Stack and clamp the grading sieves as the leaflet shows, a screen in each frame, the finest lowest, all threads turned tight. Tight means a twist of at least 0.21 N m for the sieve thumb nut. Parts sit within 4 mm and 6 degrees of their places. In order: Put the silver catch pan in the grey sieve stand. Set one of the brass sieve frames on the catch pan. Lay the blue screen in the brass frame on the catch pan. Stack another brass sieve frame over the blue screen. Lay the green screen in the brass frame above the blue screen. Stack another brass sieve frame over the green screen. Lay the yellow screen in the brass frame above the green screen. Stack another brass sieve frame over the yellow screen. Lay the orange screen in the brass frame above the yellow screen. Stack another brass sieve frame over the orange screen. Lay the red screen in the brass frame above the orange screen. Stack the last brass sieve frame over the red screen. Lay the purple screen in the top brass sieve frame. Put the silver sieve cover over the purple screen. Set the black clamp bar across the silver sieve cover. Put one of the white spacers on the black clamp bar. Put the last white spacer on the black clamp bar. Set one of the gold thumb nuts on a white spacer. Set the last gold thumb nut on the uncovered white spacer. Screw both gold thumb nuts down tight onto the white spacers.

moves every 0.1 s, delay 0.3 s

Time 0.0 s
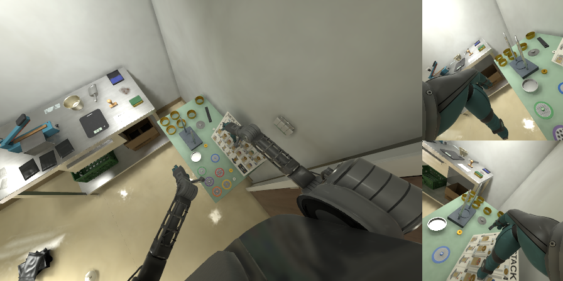C569 R527703336500600500439500580096t515488623i521606624m504606625r487607622e602640250 L461713275500600499561499421096t515512623i521394624m504394625r487393622e444645172 E462569

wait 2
Li501500500r500511501
Li502500500m501500500r500542494
Lm502500500r502564467
Lr503552448
Li501500500r503525455
Lr501504475
hold
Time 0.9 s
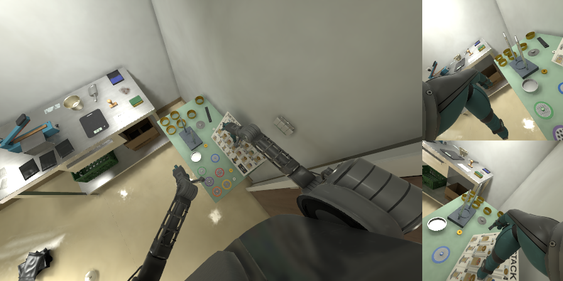C569 R527703336500600500439500580096t515488623i521606624m504606625r487607622e602640249 L461713275500600499561499421096t515512623i523395624m505394625r488448604e444645172 E462569

Lr500500496
hold
Ri501500500r500489501
Ri502500500m501500500r500458494
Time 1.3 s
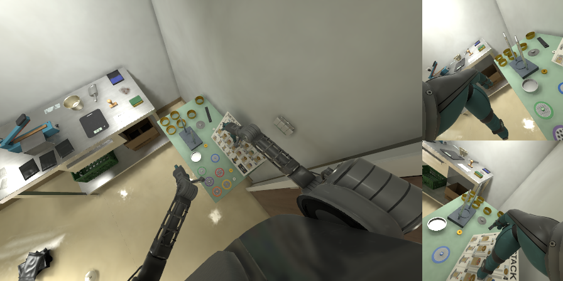C569 R527703336500600500439500580096t515488623i521606624m504606625r487607622e602640249 L461713275500600499561499421096t515512623i524395624m506394625r490460568e444645172 E462569

Rm502500500r502436467
Rm502500500r503448447
Ri501500500r502476456
Rr501496478
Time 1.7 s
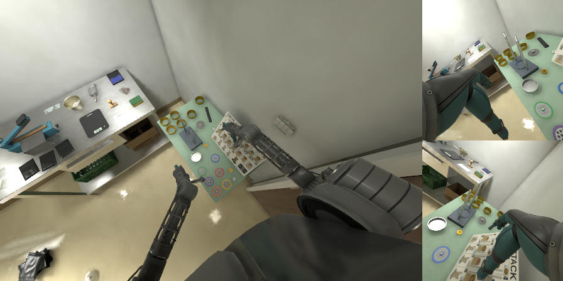C569 R527703336500600500439500580096t515488623i523605624m505606625r488565615e602640249 L461713275500600499561499421096t515512623i524395624m506394625r490460567e444645172 E462569

Rr500499493
Rr500500495
B503500500
B512500500
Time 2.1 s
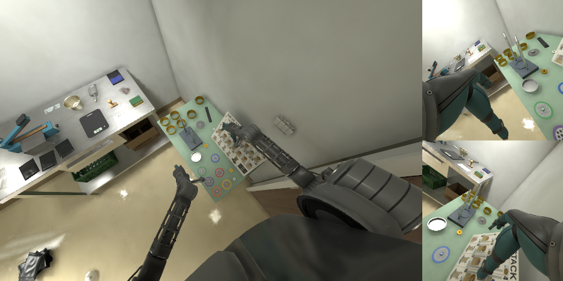C569 R527703336500600500439500580096t515488623i524605624m506606625r490540571e602640249 L461713275500600499561499421096t515512623i524395624m506394625r490460567e444645172 E462569

B525500500
B539500500
B550500499
B559500499
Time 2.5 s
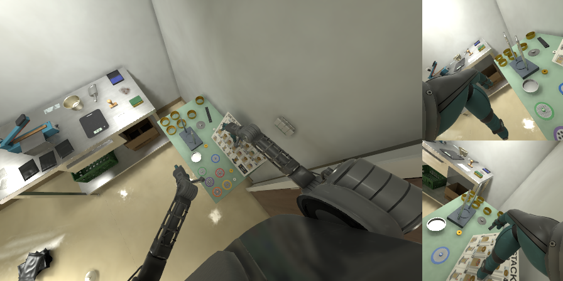C569 R525703338500600500439500580096t515488623i524605624m506606625r490540567e600640252 L460714277500600499561499421096t515512623i524395624m506394625r490460567e442644174 E462569

B564500499
B568501500
B569501500
B567500500
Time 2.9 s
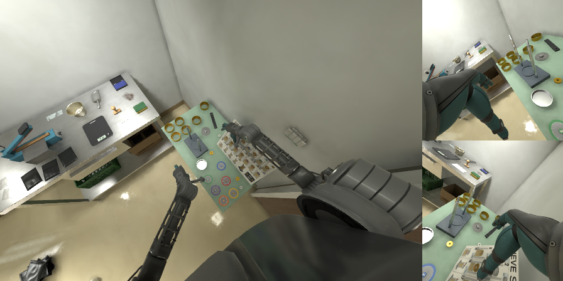C569 R525701343500600500438500579096t515488623i524605624m506606625r490540567e602639257 L460712281500600500562500422096t515512623i524395624m506394625r490460567e445643178 E462569

B562500499
B555500499
B546500500
B535500500
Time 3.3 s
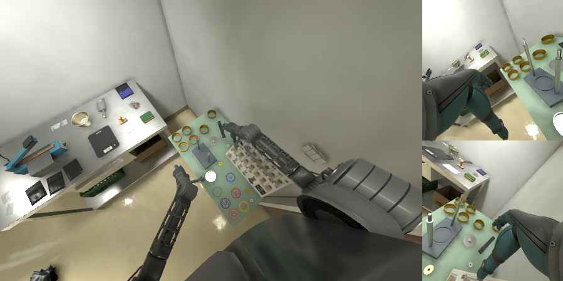C569 R522706345500600500439500580096t515488623i524605624m506606625r490540567e597644259 L457717285500600500561500421096t515512623i524395624m506394625r490460567e439648181 E462569

B523501500
hold
hold
hold
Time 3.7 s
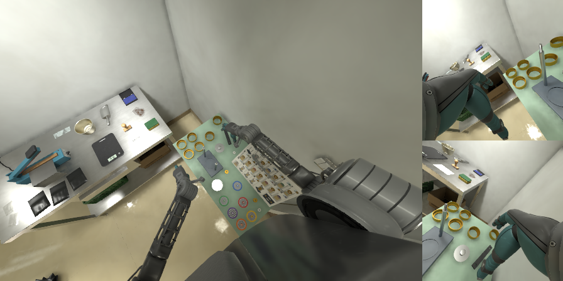C569 R522702339500600500440500580096t515488623i524605624m506606625r490540567e597640252 L456713279500600499561499420096t515512623i524395624m506394625r490460567e438644175 E462569

hold
hold
hold
R501497492500501500500 L494500491500501500500
